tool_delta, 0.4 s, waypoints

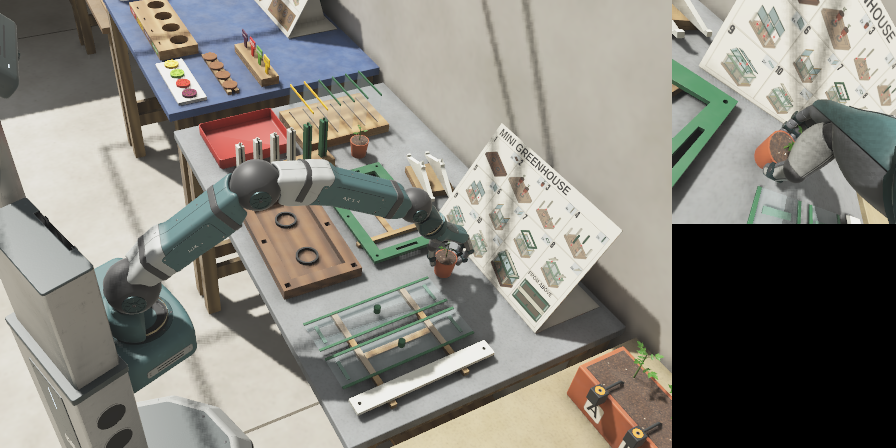R 317 1180 1160, 0 100 0, 96 0 27, 44, tips 15 15 124, 22 74 125, 4 74 125. Base. Camera 1233, 3 68 73, 100 -5 0

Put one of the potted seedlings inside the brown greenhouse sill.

R516453466500500500485t501513498i500492498m500496499
